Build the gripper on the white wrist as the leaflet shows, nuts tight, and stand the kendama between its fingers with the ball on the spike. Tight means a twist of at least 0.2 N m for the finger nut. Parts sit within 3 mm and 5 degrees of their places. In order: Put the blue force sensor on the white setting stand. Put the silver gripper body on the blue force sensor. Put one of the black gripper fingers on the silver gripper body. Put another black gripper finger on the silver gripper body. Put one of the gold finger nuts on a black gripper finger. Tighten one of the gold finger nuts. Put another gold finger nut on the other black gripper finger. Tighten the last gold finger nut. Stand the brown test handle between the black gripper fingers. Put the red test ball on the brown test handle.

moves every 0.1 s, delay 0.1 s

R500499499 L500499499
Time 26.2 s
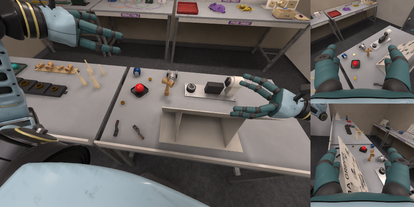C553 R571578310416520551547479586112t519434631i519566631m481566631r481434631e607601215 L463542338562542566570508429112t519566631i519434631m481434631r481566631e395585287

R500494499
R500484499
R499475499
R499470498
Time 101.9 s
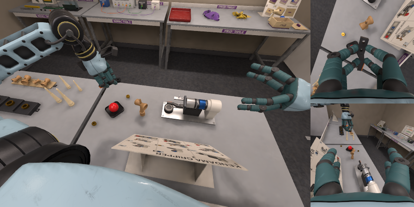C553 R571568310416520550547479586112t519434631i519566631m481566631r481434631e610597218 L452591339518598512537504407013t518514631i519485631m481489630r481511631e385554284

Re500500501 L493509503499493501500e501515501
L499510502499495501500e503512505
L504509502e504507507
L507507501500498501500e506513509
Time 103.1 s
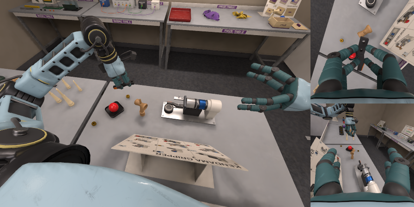C553 R571567310416520550547479586112t519434631i519566631m481566631r481434631e610597217 L469595342515598509531504405013t518514631i519485631m481489630r481511631e400572302

L521492500500507500500e515492516
L514494500e511494511
L508496499e505495506
Le503498503
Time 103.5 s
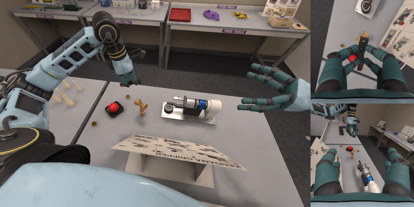C553 R571568310416520550547479586112t519434631i519566631m481566631r481434631e610597217 L474593343515599508526504403013t518514631i519485631m481489630r481511631e404570306

hold
hold
hold
L514507504502501500500
L529516508504502500500
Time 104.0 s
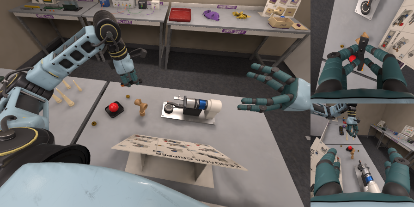C553 R571568310416520550547479586112t519434631i519566631m481566631r481434631e610597217 L475593343515599508526504403013t518514631i519485631m481489630r481511631e405570306

L546526513506503501500
L555532516507504501500
L563537517506505502500
L567539517504505502500
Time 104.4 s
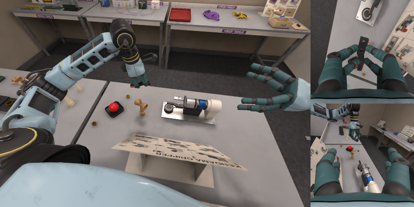C553 R571568310416520550547479586112t519434631i519566631m481566631r481434631e610597217 L489601347515598512522509403013t518514631i519485631m481489630r481511631e418576312

L570542516502506504500
L571542516499506505500
L569542514496506507500
L565540513494506508500
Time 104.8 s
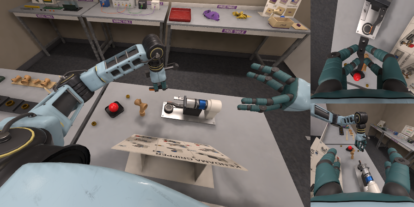C553 R571568310416520551547479586112t519434631i519566631m481566631r481434631e610597217 L511615353510599511516510402013t518514631i519485631m481489630r481511631e440579318

L558537511493505508500
L549531508494504507500
L532520505496503505500
hold
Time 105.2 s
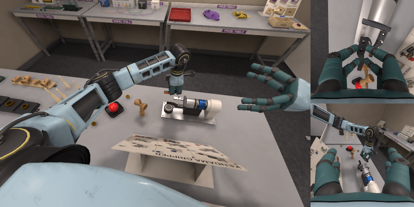C553 R570568310416520551547479586112t519434631i519566631m481566631r481434631e609597217 L529627357501600502510502400013t518514631i519485631m481489630r481511631e463576316

hold
hold
L498500499
hold
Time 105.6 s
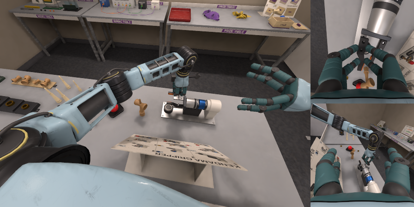C553 R570568310416520550547479586112t519434631i519566631m481566631r481434631e609597217 L532628357500600501508501400013t518514631i519485631m481489630r481511631e466576316

hold
hold
hold
L498500500
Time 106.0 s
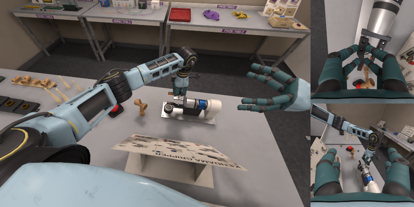C553 R570568310416520550547479586112t519434631i519566631m481566631r481434631e609597217 L532628357500600502509502400013t518514631i519485631m481489630r481511631e466576316

hold
hold
hold
L498501499499500499500
L498503499
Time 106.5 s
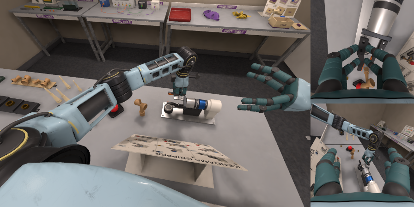C553 R571568310416520550547479586112t519434631i519566631m481566631r481434631e609597217 L532628357500600502509502400013t518514631i519485631m481489630r481511631e466576316

L497506499
L498506499499500500500
L498504498499500500500
hold
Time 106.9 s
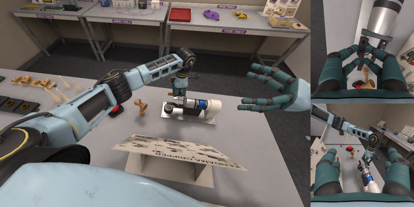C553 R571568310416520550547479586112t519434631i519566631m481566631r481434631e609597217 L531630357501600500509500400013t518514631i519485631m481489630r481511631e466577316

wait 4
L498499500
hold
hold
hold
L498500499
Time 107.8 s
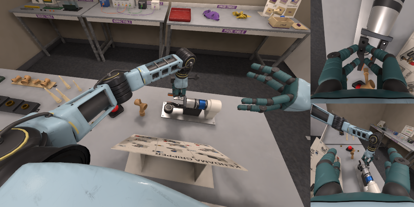C553 R571568310416520550547479586112t519434631i519566631m481566631r481434631e609597217 L531631357501600500509500400013t518514631i519485631m481489630r481511631e466577316

L498502499
L498504499
L498505499
L499507499
L499510499
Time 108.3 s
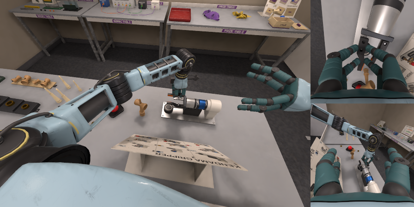C553 R571568310416520550547479586112t519434631i519566631m481566631r481434631e609597217 L531632357501600500509500400013t518514631i519485631m481489630r481511631e466577316

L499512499
L499513499
L498512499500501499500
L498510499500502499500
